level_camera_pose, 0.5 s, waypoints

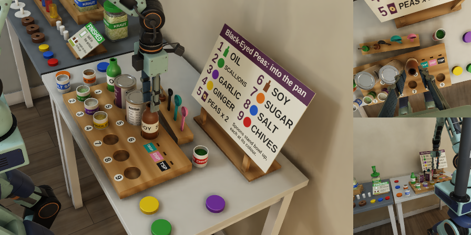R -37 781 975, 1 100 0, 50 0 -87, 42. Base. Camera 951, 3 65 76, 100 -5 0
R491695494501600500550500413042 B500500500

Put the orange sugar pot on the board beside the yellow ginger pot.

R477690507501600500550500413059
